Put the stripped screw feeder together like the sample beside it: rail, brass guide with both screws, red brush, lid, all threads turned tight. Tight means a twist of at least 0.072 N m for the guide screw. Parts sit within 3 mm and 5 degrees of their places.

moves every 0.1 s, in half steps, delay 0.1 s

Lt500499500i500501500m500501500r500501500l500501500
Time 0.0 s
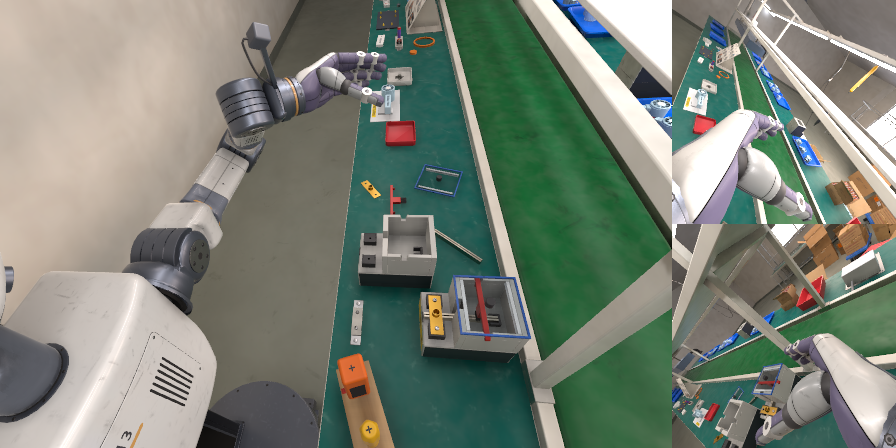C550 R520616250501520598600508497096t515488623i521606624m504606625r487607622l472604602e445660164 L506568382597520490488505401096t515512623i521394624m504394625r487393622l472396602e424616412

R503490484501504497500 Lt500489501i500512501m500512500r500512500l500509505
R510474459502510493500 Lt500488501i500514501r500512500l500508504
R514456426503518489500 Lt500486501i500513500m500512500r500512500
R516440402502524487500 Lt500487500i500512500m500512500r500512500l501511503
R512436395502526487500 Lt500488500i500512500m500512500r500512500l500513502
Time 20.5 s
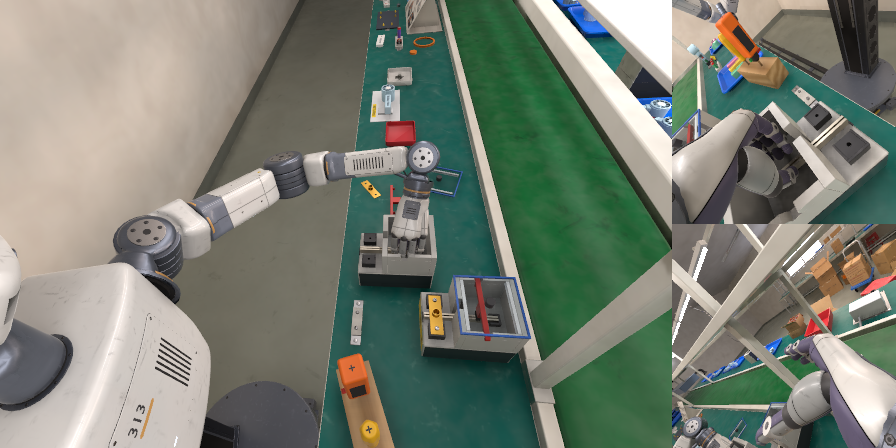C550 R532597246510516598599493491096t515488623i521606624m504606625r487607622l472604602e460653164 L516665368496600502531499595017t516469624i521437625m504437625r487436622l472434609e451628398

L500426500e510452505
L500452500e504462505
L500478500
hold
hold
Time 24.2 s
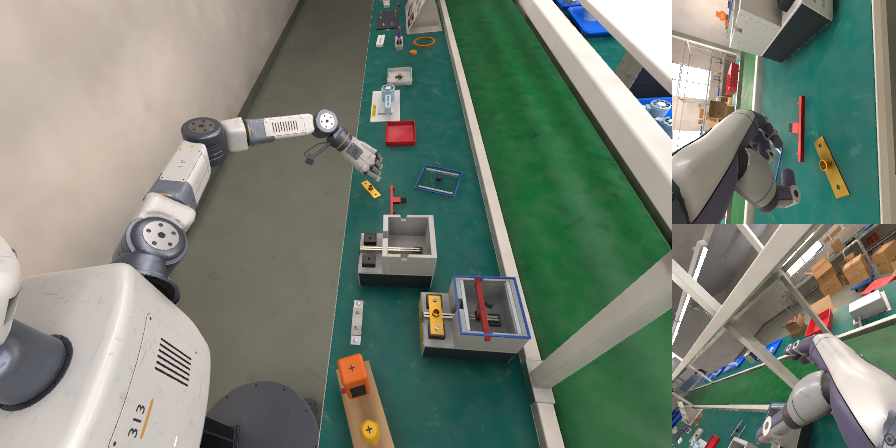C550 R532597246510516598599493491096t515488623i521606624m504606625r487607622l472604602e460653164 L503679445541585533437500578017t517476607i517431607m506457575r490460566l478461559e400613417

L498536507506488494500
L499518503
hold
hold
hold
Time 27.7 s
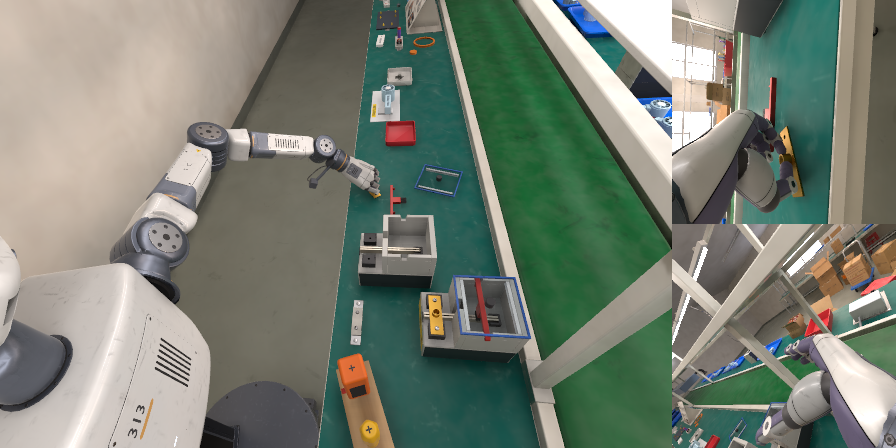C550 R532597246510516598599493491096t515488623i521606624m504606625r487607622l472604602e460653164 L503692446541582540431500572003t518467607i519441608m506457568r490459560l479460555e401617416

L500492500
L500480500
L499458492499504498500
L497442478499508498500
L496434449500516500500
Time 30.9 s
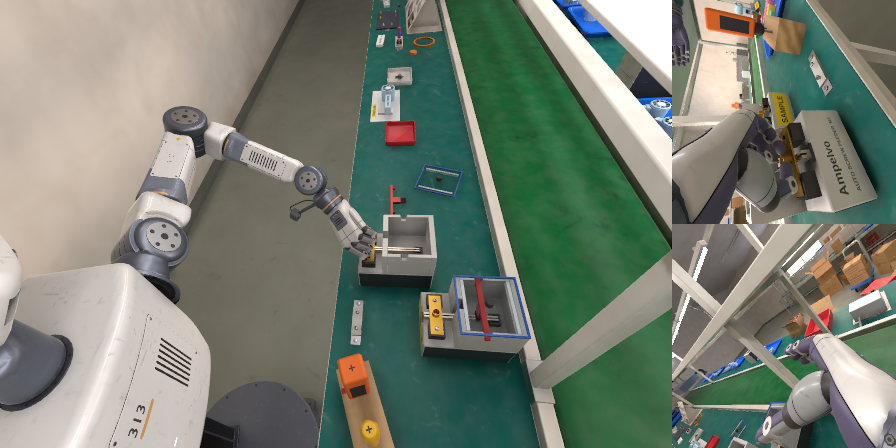C550 R532597246510516598599493491096t515488623i521606624m504606625r487607622l472604602e460653164 L498669370565575506486505599004t518467607i518441608m506456567r490458559l478460554e394605416

L499502503506500500500
L496500499506500504500
L497500499505500515500
L502502499503500522500i501503498
L504504501504498518500t500499500i500501500
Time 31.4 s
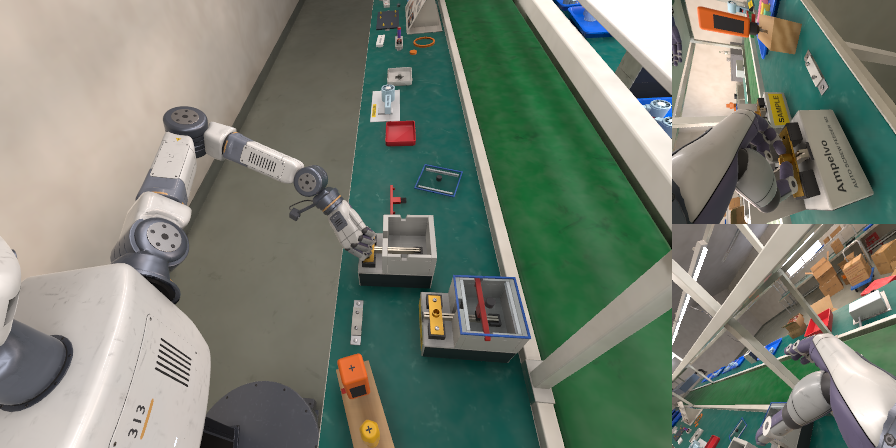C550 R532597246510516598599493491096t515488623i521606624m504606625r487607622l472604602e460653164 L498669370563577508486500599004t518467607i518441608m506456567r490458559l478460554e394606416

Lt500501500i500499500
L500502500501500502500t500504500i499497500
Lt500506500i499494500
L500500500i499493499m500500503r500501503l500500502
Lt499502500m500500505r500502503l501502503
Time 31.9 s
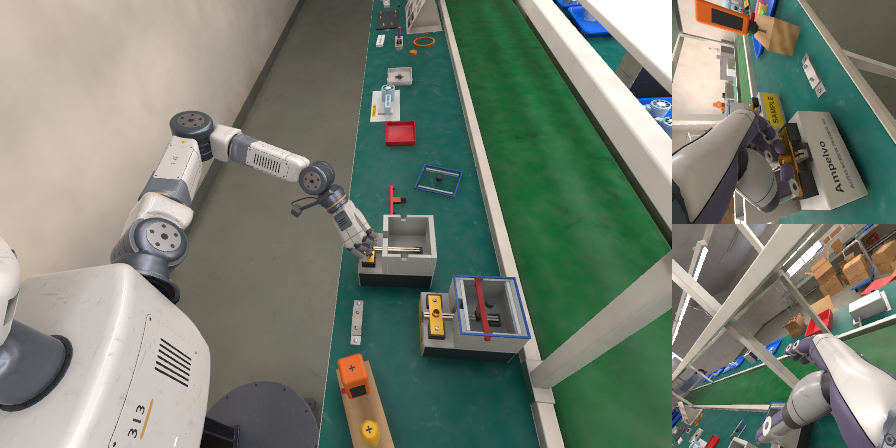C550 R532597246510516598599493491096t515488623i521606624m504606625r487607622l472604602e460653164 L498670370557582510486498599011t518472607i518437608m506456567r490458559l478460554e396608417

Lm500500506r500502503l501502503
Lr500501503l501501502
Lm500500502l500500502
Lm500500501
Lr500500502
Lm500500501l500499501
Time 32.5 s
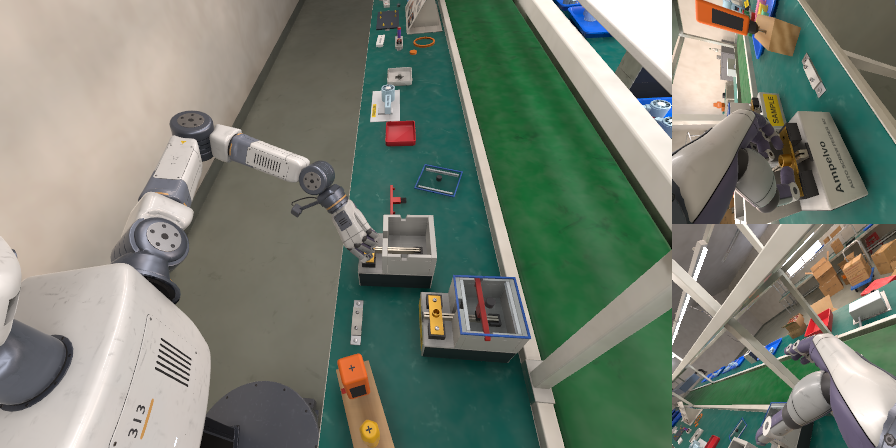C550 R532597246510516598599493491096t515488623i521606624m504606625r487607622l472604602e460653164 L498670370557582509486498599014t517473607i517433608m506456574r491460566l479461559e396608417

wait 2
L497472497500502500500t500498499i500502499
L494450487500506500500t501491497i501508497m500500498r500499498l500500499
L486456458500520500500t500497499i500502499m500500499r500499500l501500500
L476488426500534500500t501492497i501507497m500500498r499499498l500500499
L470516401497546499500t500501501i500501501m500500501r499500501l500500501
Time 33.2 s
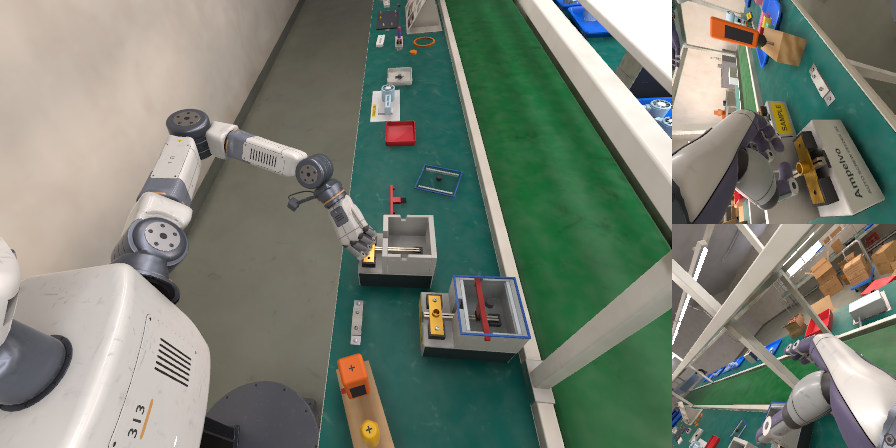C550 R532597246510516598599493491096t515488623i521606624m504606625r487607622l472604602e460653164 L496664363557582503498498600005t517467605i518438605m506456573r490459565l479461559e397608417

L466534391497554499500t501496499i501506499m500500499r500500498l500500499
L468554395497556499500t500504502i499496503m500500502r500500501l500500501
L472568408497554499500i499496502
L479576431498546501500
L488574456498540501500
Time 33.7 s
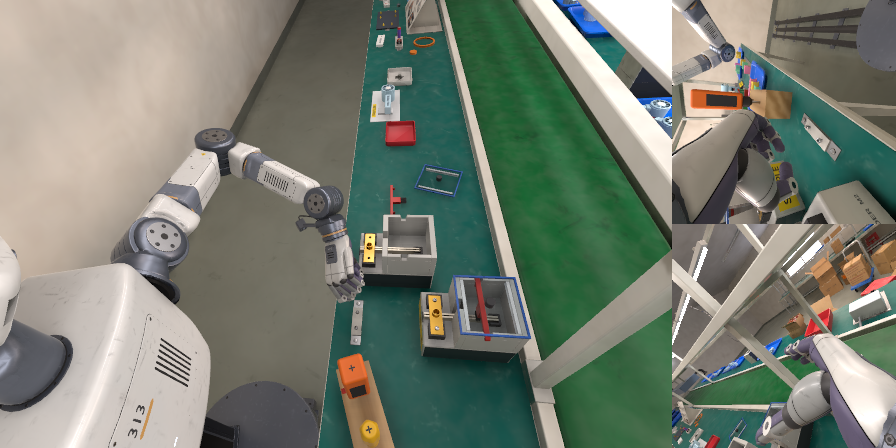C550 R532597246510516598599493491096t515488623i521606624m504606625r487607622l472604602e460653164 L489674340555581479537499593007t518469606i518437608m506457574r490460566l478461559e406621416

L493562477498530501500
L496548489498522501500
L499528496
L500512500500504500500
hold
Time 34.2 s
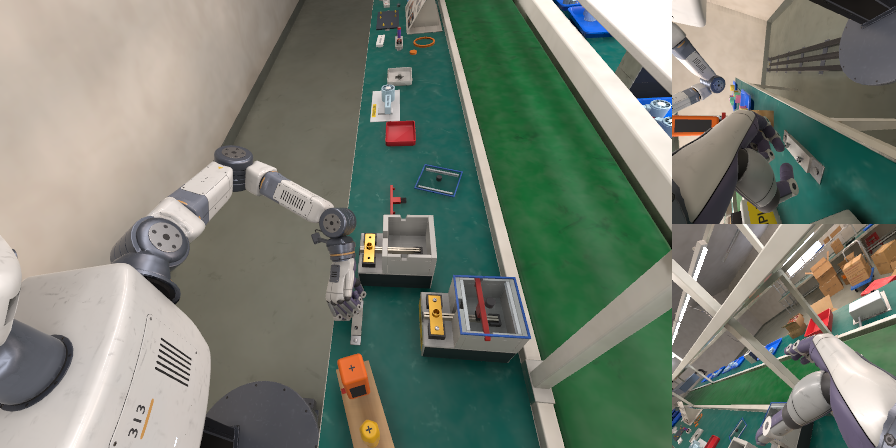C550 R532597246510516598599493491096t515488623i521606624m504606625r487607622l472604602e460653164 L488686335549581468554500584008t518469606i518437608m506457574r490459566l478461560e413632413

hold
L500498500
L500506500
L502518499502500499500
L502526499t500495500i501505500
L502524499501500497500
L500518500i501505500
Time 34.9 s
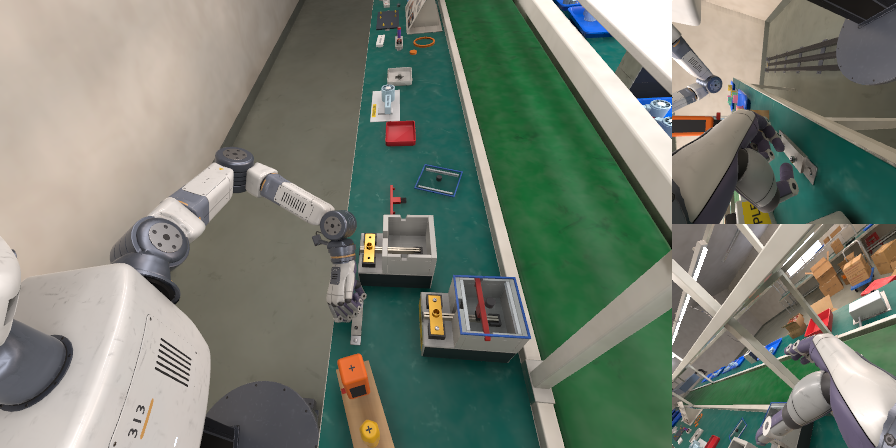C550 R532597246510516598599493491096t515488623i521606624m504606625r487607622l472604602e460653164 L488690335549581468555500584004t518467606i518439608m506457574r490459566l478461560e413634412

Li500505500
Lt500499500i500505500
Lt500504500i500505500
Lt500502500i500501500
Lt500498499i500502498m500500499r500500499l501500499
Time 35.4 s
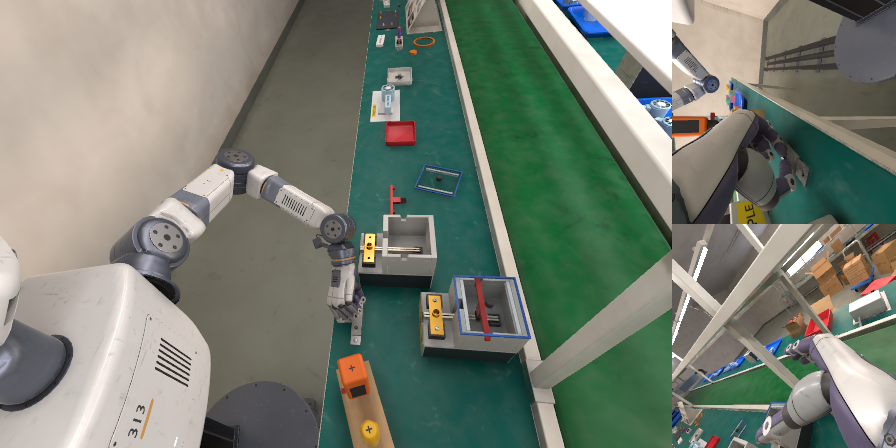C550 R532597246510516598599493491096t515488623i521606624m504606625r487607622l472604602e460653164 L488692335550581468555499584000t518466606i519446608m506457574r490459566l478461560e413634412

Lt500493498i501504497m500500497r500500497l501500497
Lt500501500i500500501m499500500r500500501l501500500
Lt500498499i500503499r500500501l500500501
L500498500t501495497i501505497m500500498r500500498l500500499
L500490500t501493497i502507496
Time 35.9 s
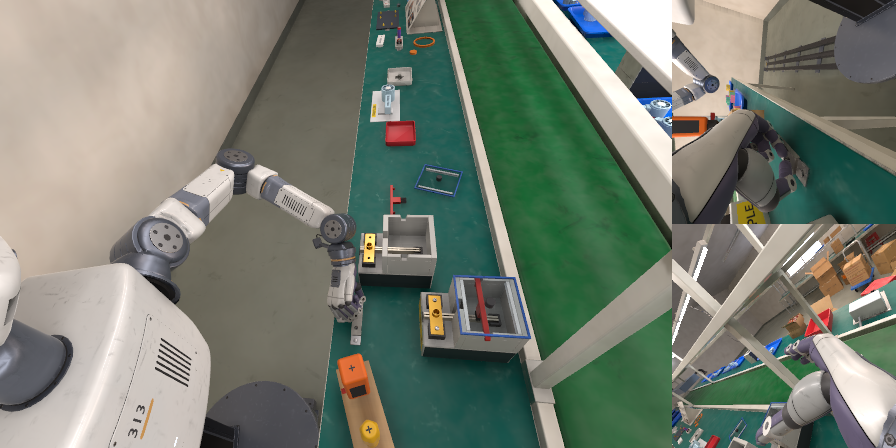C550 R532597246510516598599493491096t515488623i521606624m504606625r487607622l472604602e460653164 L488691335550581468555499584000t517466606i519446608m506457574r490460565l479461559e413634412

L500480500m500500497r500500497l501500497
L501472502500502500500t501492497m500500497r500500497l501499498e503486503
L504464505500506500500t501492496i500507496m500500497l501499498e506484504
L508448516500512500500m500500497r500500497l500500498e509482503
L512434532499520503500e513484502
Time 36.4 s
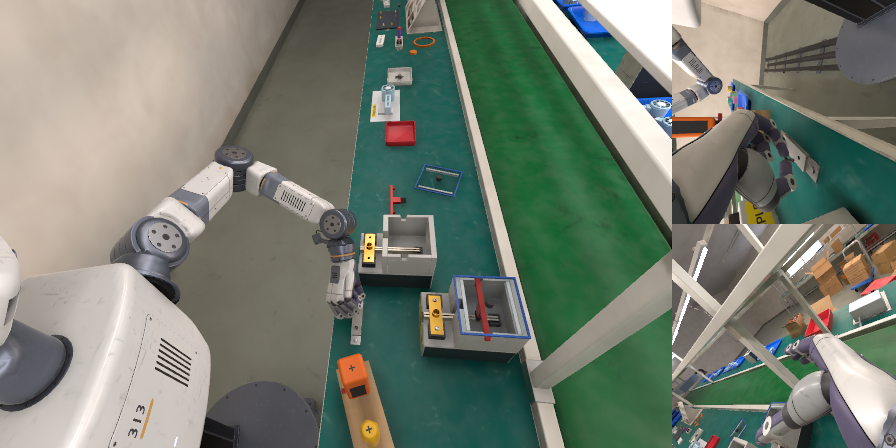C550 R532597246510516598599493491096t515488623i521606624m504606625r487607622l472604602e460653164 L488685336549581467557499582000t518465607i520446608m506456568r490460561l479460555e414631413

L521420558499526503500m500500497r500499497l500500498
L531416580499530503500
L535428594500530500500m500500497r500499498l500499498
L536446591500530500500
L529476575501524502500m500499498r500499499
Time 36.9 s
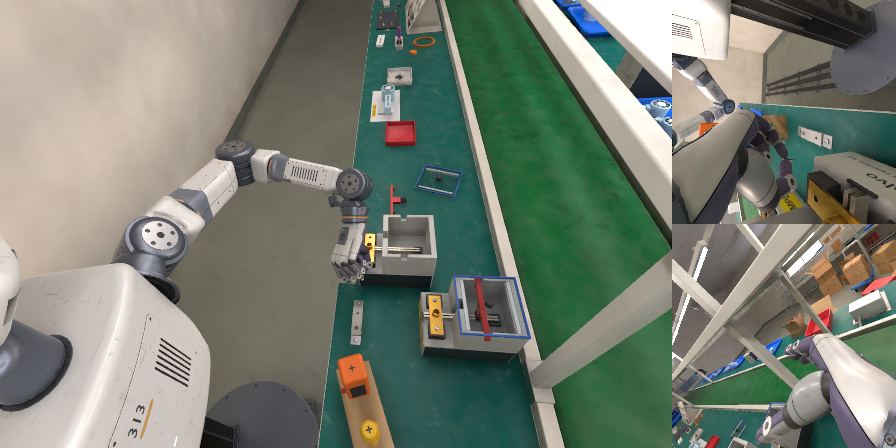C550 R532597246510516598599493491096t515488623i521606624m504606625r487607622l472604602e460653164 L493667352540581457573500568000t518465607i520446608m506456564r490459557l478459552e420628412

L521500552501516502500
L511510528501510502500
L504508511m500499500r499499499l500499499
hold
hold
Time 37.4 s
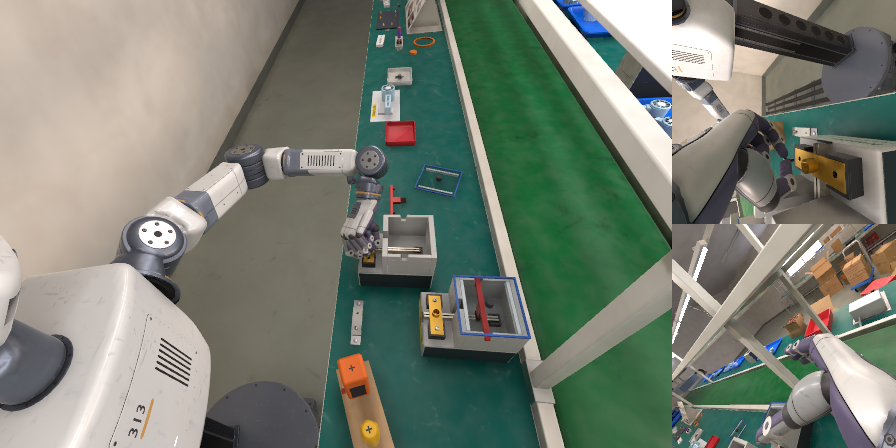C550 R532597246510516598599493491096t515488623i521606624m504606625r487607622l472604602e460653164 L497667361534581452580501560000t518465607i520446608m506455563r490457556l478458551e424630411

hold
L499506503502500499500
L499512503501500497500
L499512503
L498508501
L500504500
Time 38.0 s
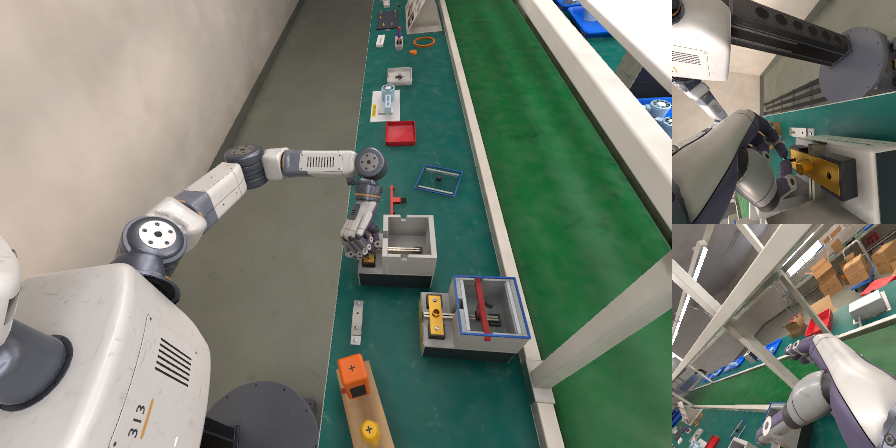C550 R532597246510516598599493491096t515488623i521606624m504606625r487607622l472604602e460653164 L496668361535581453580500560000t518465607i520446608m506455563r490457556l478458551e423630411

L500504500
hold
hold
hold
L500502500
L500504500
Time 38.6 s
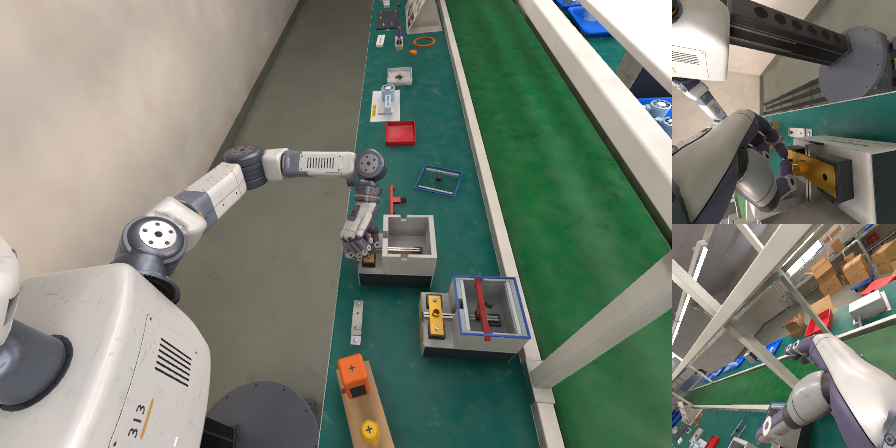C550 R532597246510516598599493491096t515488623i521606624m504606625r487607622l472604602e460653164 L496669362535581453580500560000t518465607i520446608m506455563r490457556l478458551e423630411

hold
L500504500
hold
hold
hold
